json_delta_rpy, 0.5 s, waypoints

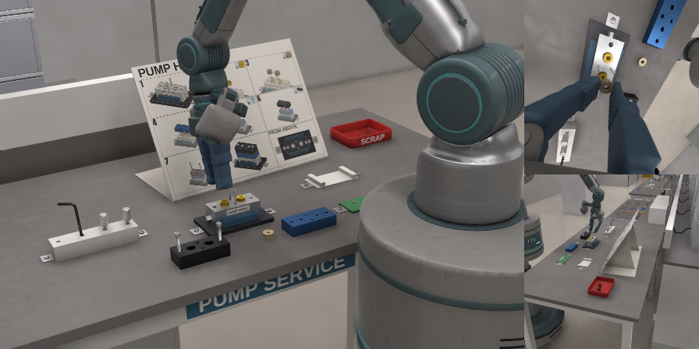R 446 275 96, -21 -4 -98, -95 -20 22, 19. Base. Camera -852 577 675, 88 -26 -39, -29 -95 -3

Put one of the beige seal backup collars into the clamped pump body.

{"arm": {"position": {"x": -0.5, "y": -0.7, "z": -31.4}, "grip": 0.10}, "base": {"forward": 0.1, "left": 0.0, "turn_left": 0.0}}
